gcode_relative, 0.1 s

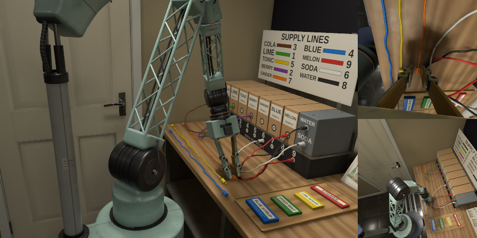R 170 -441 31, -34 -14 -93, -2 -99 16, 25. Base. Camera -791 156 638, 89 -32 -32, -33 -94 2

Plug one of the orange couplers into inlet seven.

G91 G1 X0.0 Y0.0 Z0.0 A0.0 B0.0 C0.0 S0.0
